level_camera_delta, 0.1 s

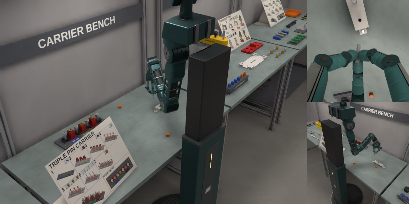R -12 1030 1824, 0 100 0, 5 0 -100, 2, tips 0 -10 152, 8 5 152, -8 5 152. Base. Camera 1174, -1 52 85, 100 1 0

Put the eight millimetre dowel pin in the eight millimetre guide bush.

R447487470499481500498t500512494i485492490m515492490 B500500500
